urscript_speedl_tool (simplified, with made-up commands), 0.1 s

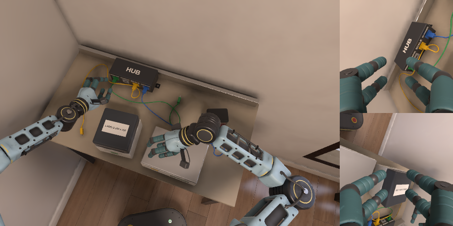R -45 830 195, -70 71 -12, -70 -71 -12, 31, tips 19 -23 131, 19 24 131, -19 23 131, -19 -23 131. L -256 857 456, 36 48 80, 22 79 -57, 30, tips 18 23 131, 19 -23 131, -19 -23 131, -19 23 131. Base. Camera 1084, 0 93 37, 100 0 0

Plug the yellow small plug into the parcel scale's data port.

right: speedl(in_tool([0.000, 0.000, 0.000, 0.00, 0.00, 0.00]), a=5)
right: rq_move(183)
right: set_thumb([0.000, 0.000, 0.000])
right: set_index([0.000, 0.000, 0.000])
right: set_middle([0.000, 0.000, 0.000])
right: set_ring([0.000, 0.000, 0.000])
left: speedl(in_tool([-0.124, -0.030, -0.007, 0.28, -0.66, -0.67]), a=5)
left: rq_move(186)
left: set_thumb([0.000, 0.000, 0.000])
left: set_index([0.000, 0.000, 0.000])
left: set_middle([0.000, 0.000, 0.000])
left: set_ring([0.000, 0.000, 0.000])
set_base([0.000, 0.000, 0.00])
